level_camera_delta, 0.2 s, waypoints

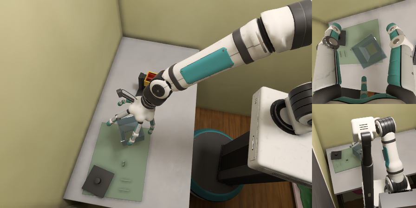R -57 653 251, -43 89 -14, 85 45 27, 158, tips 0 -90 147, 85 -28 146, 53 73 146, -53 73 146, -86 -28 146. Base. Camera 1716, 6 89 46, 100 -6 0

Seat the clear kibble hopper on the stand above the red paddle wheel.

R498513500500500500497t500506500i495502500m496496500r504495500l505502500
